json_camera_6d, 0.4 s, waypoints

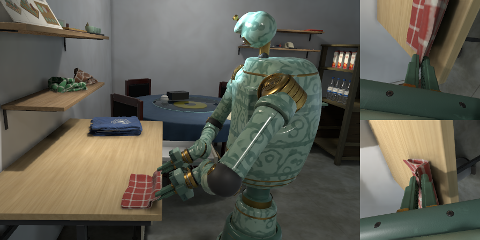R -88 229 1243, -88 47 9, 47 85 23, 7. L -79 287 1039, -88 46 10, 47 85 25, 6. Base. Camera 1397, 5 -96 -26
{"right": {"position": [-0.088, 0.229, 1.243], "rotation": [-0.032, -0.247, 0.968, 0.475, 0.849, 0.232], "gripper": 0.007}, "left": {"position": [-0.079, 0.287, 1.039], "rotation": [-0.034, -0.267, 0.963, 0.470, 0.846, 0.251], "gripper": 0.006}, "base": [0.000, 0.000, 0.000]}

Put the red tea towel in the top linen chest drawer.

{"right": {"position": [-0.131, 0.168, 1.225], "rotation": [-0.028, -0.243, 0.970, 0.674, 0.712, 0.198], "gripper": 0.008}, "left": {"position": [-0.123, 0.225, 1.021], "rotation": [-0.036, -0.270, 0.962, 0.678, 0.701, 0.222], "gripper": 0.003}, "base": [0.000, 0.000, 0.000]}
